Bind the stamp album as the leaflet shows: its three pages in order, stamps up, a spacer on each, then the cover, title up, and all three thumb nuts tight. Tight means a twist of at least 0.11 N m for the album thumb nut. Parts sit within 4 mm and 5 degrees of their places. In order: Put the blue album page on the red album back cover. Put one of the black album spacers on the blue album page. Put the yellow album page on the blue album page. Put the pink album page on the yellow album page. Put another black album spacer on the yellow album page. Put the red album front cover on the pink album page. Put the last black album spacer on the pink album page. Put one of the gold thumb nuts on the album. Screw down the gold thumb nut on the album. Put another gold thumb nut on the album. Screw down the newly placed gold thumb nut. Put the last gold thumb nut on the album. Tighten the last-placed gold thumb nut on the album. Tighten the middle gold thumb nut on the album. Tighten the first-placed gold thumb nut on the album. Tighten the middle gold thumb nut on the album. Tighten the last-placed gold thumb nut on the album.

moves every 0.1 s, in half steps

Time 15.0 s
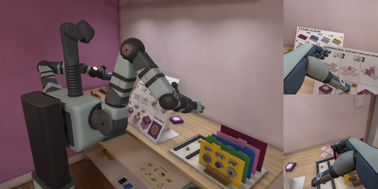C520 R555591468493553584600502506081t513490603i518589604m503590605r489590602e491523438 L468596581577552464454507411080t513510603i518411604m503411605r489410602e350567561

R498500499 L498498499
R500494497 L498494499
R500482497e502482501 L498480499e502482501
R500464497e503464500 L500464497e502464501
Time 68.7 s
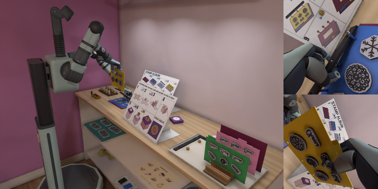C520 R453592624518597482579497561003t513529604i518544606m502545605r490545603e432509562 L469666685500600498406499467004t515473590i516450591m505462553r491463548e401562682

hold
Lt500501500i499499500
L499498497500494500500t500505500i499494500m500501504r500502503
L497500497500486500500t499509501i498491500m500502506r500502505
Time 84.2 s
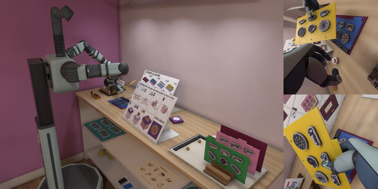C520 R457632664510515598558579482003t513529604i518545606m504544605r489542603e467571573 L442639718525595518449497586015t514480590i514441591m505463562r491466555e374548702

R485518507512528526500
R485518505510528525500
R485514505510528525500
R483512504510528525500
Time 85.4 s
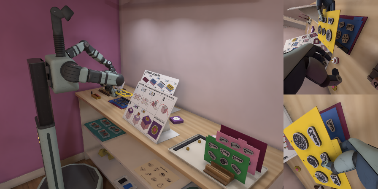C520 R451645668557519580492598482003t513529604i518545606m503544604r489541603e458593586 L442639718525595518449497586015t514480590i514441591m505463562r491466555e374548702

R499544497
R499526497
hold
hold
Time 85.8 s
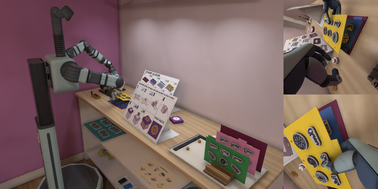C520 R450652668558520579490598482003t513529604i518545606m503544604r489542603e458596585 L442639718525595518449497586015t514480590i514441591m505463562r491466555e374548702

hold
hold
hold
L500498496
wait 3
R498498495497502497500
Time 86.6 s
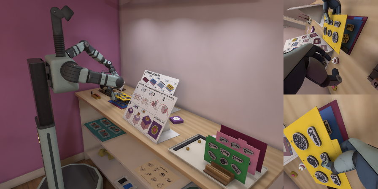C520 R451652668558520579490598482003t513529604i518545606m503544604r489542603e458596585 L442639718525595518449497586015t514480590i514441591m505463562r491466555e374548702

R496500494493504495500
R496504494493502495500
R497510497494502498500
R500516496
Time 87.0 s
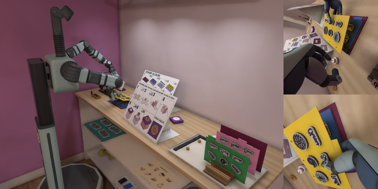C520 R450654667560523577492597478003t513529604i518545606m503544604r489542603e456597588 L442639718525595518449497586015t514480590i514441591m505463562r491466555e374548702

R499518497497500503500
R501520498496500505500 L500496496
R499520497495500507500
R499512497
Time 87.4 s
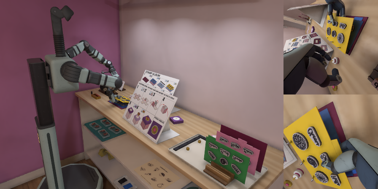C520 R450658667559527576488596475003t513529604i518545606m503544604r489542603e455598588 L442639718525595518449497586015t514480590i514441591m505463562r491466555e374548702

R499504497
hold
hold
Rt498523491i498481491m500497499r502495498 L499484497498492506500
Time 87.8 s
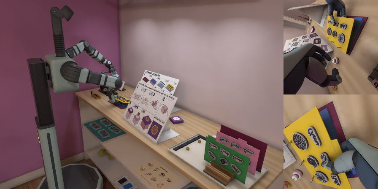C520 R450659667559527576488596475003t513529604i518545606m503544604r489542603e455598588 L442639718525595518449497586015t514480590i514441591m505463562r491466555e374548702

Rt499508498i499493498m500499500r501498499 L499470497495480513500
R499494497t500500499i500501500m500501500r499500500 L499452497492468521500
R500490496t500500499r499501500 L499442497491462524500
R498490495497498501500i500501500 L496432499489456528500
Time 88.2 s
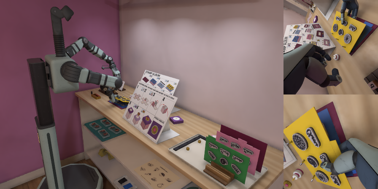C520 R450658667559528576488596474007t513525604i518545606m503545605r488542603e455598588 L441629718506599516431493572015t514480590i514441591m505463562r491466555e374541699

R495492490496498500500t500501500i501504501m500502500r500502500 L496430499489452530500
R486498480490496503500t500499500i501507501m500504500r500504500 L495428496491450531500
R476502467486492503500t500496499i500511498m500508500r500509500 L492428493491450529500
R471506459481490506500t499493500i500515497m500510501r501512500 L491426490491450529500
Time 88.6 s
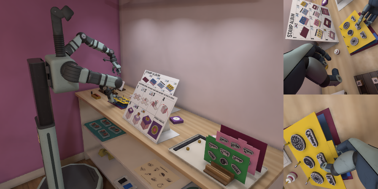C520 R447658663554535576488593466015t513523604i518552607m503551605r488549603e455597588 L439614717480598506413480544015t514480590i514441591m505463562r491466555e373531693

R471504453479490505500i500516494m500509500r501509499e503480510 L489428489491450529500
R473488447484486503500t500497501i500513497r501508499e514458503 L487430489492450527500
R484468447489482500500t500500501i500502501m500503500e526434493 L485432488492450527500
R508440469494480500500t500501500i500495503r500503500e531406486 L484430485492450527500
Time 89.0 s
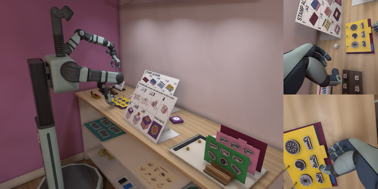C520 R442655653545544578491589455030t513519605i518565604m503558605r490558602e458590588 L436600715462592489408463512015t514480590i514441591m505463562r491466555e372525688

R532420495497478497500e529388481 L483432483492450527500
R537426505495466492500e523398472 L483436483493452525500
R528446500490454486500i500498500 L482444485494458521500
R515456493486448482500 L486456486496468518500
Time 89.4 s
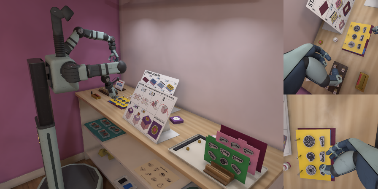C520 R448641654526545585510586451026t513520605i518559605m503559605r489559602e463570583 L432587712454584471416448485015t514480590i514441591m505463562r491466555e372520682

R507456492484446479500 L489470489497476514500
R503454493483448477500 L494484493
R503452493483448477500 L497494497499496502500
R499448491481450476500e492436488
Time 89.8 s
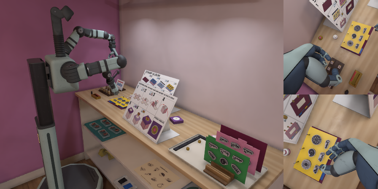C520 R448632652501554584543576451026t513520605i518559605m503559605r489559602e464560579 L432584711452581466420444479015t514480590i514441591m505463562r491466555e373519681

R497448490481450476500e486432492
R495446492480450473500e486440492
R493446489480452473500e484446492
R492446488480452473500e472432494
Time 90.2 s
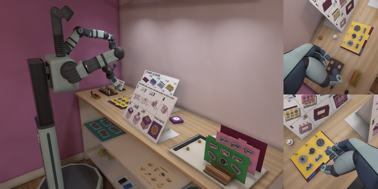C520 R447621650485567573572558462026t513520605i518559605m503559605r489559602e461547577 L432584711452581466420444479015t514480590i514441591m505463562r491466555e373519681

R491446490480452473500e469432492
R488444491478452473500e470444495
R486446492478454473500
R483452494480458473500
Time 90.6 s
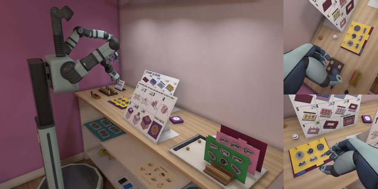C520 R444611648478581555592537483026t513520605i518559605m503559605r489559602e454533576 L431584711452581466420444479015t514480590i514441591m505463562r491466555e373519681

R481458493481462476500e458446503
R485466494484470479500e461452502
R488476498489478485500e474472501 L497498497
R493488497494488493500
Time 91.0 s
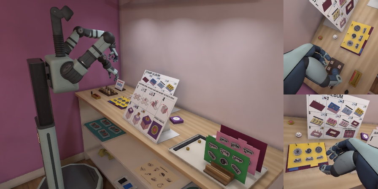C520 R441605647479589541597523500026t513520605i518559605m503559605r489559602e446524576 L431584711452581466420444479015t514480590i514441591m505463562r491466555e373519681

hold
hold
hold
hold
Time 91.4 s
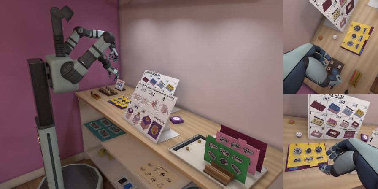C520 R441605647479589541597523500026t513520605i518559605m503559605r489559602e446524576 L432584711452581466420444479015t514480590i514441591m505463562r491466555e373519681

B501495499
R499498497 B502487498
B503477497
B504468495
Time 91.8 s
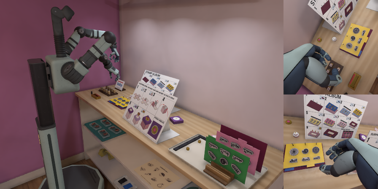C520 R445605642479589541597523499026t513520605i518559605m503559605r489559602e449524571 L436584706452581466420444480015t514480590i514441591m505463562r491466555e376519677

B506460493
B507452492
B507445491
B508440490
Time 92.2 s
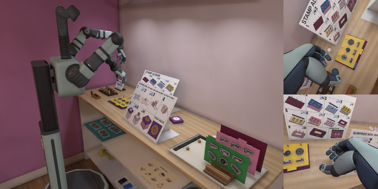C520 R461605623480589542597523497026t513520605i518559605m503559605r489559602e462524554 L453584687451581467419444482015t514480590i514441591m505463562r491466555e391519661

B509436490
B509432489
B509430489
B509430488
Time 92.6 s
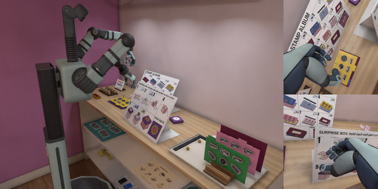C520 R480605597482589542597523494026t513520605i518559605m503559605r489559602e478524529 L474584661450581469419444484015t514480590i514441591m505463562r491466555e411519638

B509430488
B509432489
B509436490
B508441490
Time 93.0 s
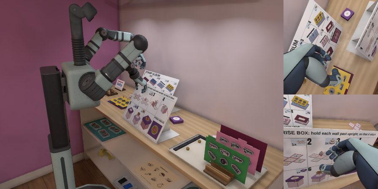C520 R498605571483589543597523491026t513520605i518559605m503559605r489559602e495524503 L495584635449581471418444487015t514480590i514441591m505463562r491466555e431519614

B507446491
B506453492
B505461494
B504470495
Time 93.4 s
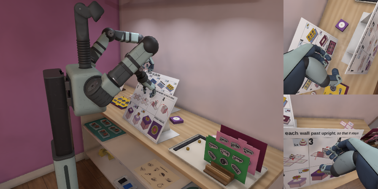C520 R510605552484589544597523489026t513520605i518559605m503559605r489559602e505524483 L508584617448581472418444488015t514480590i514441591m505463562r491466555e444519596

B503478497
B502488498
B501494499
B502493498
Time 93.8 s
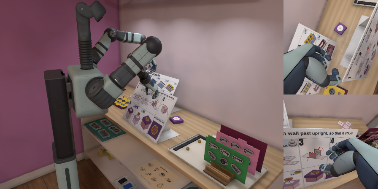C520 R513605548484589543597523488026t513520605i518559605m503559605r489559602e509524477 L511584613448581472418444489015t514480590i514441591m505463562r491466555e449519590

B505484497
B507474496
B509464494
B511456492
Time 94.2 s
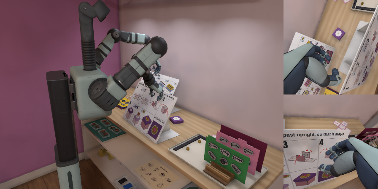C520 R521605538485589543596523487026t513520605i518559605m503559605r489559602e515524468 L520584602448581473418444490015t514480590i514441591m505463562r491466555e457519582

B514449490
B515443490
B516438489
B517435488
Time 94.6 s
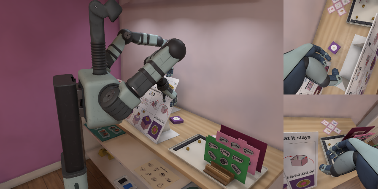C520 R539605515486589544596523484026t513520605i518559605m503559605r489559602e530524447 L540584580447581474417444493015t514480590i514441591m505463562r491466555e474519562

B518432487
B518431487
L499498496 B517431488
B517433488
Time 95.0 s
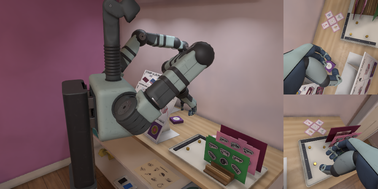C520 R558605487488589545595523480026t513520605i518559605m503559605r489559602e546524420 L562584551446581476417444496015t514480590i514441591m505463562r491466555e495519537

B517435488
B516440489
B514446490
B512453491
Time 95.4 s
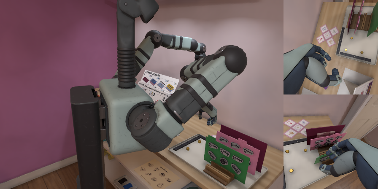C520 R574605463489589545595523477026t513520605i518559605m503559605r489559602e560524395 L579584527445581478417444498015t514480590i514441591m505463562r491466555e513519514

B510460493
B508468494
B506477496
B504487498
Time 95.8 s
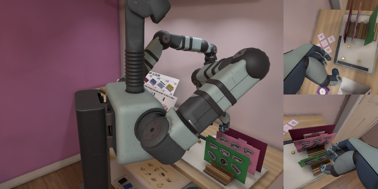C520 R581605450490589545594523476026t513520605i518559605m503559605r489559602e567524381 L588584514445581479417444500015t514480590i514441591m505463562r491466555e522519501

hold
hold
hold
hold
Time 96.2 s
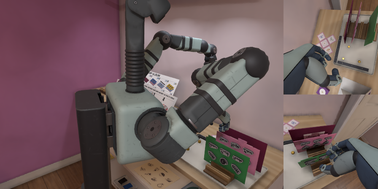C520 R581605451490589545594523476026t513520605i518559605m503559605r489559602e568524380 L587584515445581479417444500015t514480590i514441591m505463562r491466555e523519500

hold
hold
hold
hold
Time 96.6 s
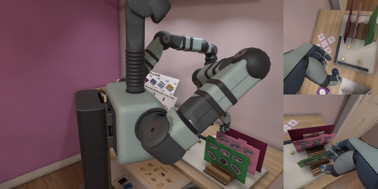C520 R581605450490589545594523476026t513520605i518559605m503559605r489559602e568524380 L588584515445581479417444500015t514480590i514441591m505463562r491466555e523519500

hold
R512500497496490496500
R528504497491478491500
R547508497486464484500
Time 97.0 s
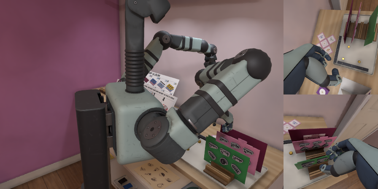C520 R585606451489591540597518485026t513520605i518559605m503559605r489559602e569525379 L587584515445581479417444500015t514480590i514441591m505463562r491466555e523519500

R558510500480456480500
R562512507476452477500
R559512512474450477500
R555514516472448477500
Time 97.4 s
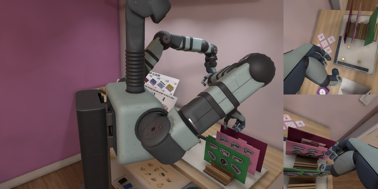C520 R599609452494598520598502518026t513520605i518559605m503559605r489559602e571527379 L588584515445581479417444500015t514480590i514441591m505463562r491466555e523519500

R554516518470450477500
R552518524468452476500
R547520533466454478500
R537522546462460480500
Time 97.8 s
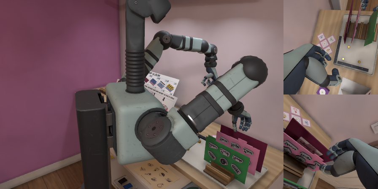C520 R609613456505600499588496547026t513520605i518559605m503559605r489559602e571530387 L588584515445581479417444500015t514480590i514441591m505463562r491466555e523519500

R528526555462468480500
R515532544473478485500
R506534523487490493500
R502522502
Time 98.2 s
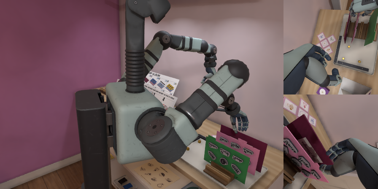C520 R614620465517597480578499562026t513520605i518559605m503559605r489559602e568536402 L587584515445581479417444500015t514480590i514441591m505463562r491466555e523519500

R498508496
hold
hold
R494518495
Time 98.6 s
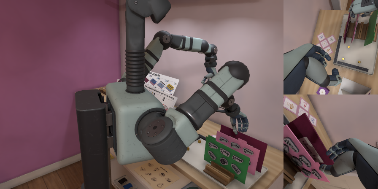C520 R614621465517597481579499562026t513520605i518559605m503559605r489559602e569537402 L588584515445581479417444500015t514480590i514441591m505463562r491466555e523519500

R493536493502500498500e516526500
R495550493
R499550494
R498552496
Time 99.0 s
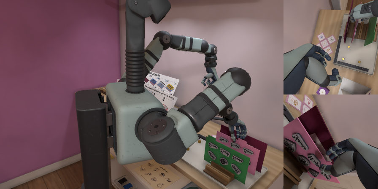C520 R613631464517597482579498562026t513520605i518559605m503559605r489559602e571542403 L588584515445581479417444500015t514480590i514441591m505463562r491466555e523519500

R498548498
R498544500
R500536498
R498522498
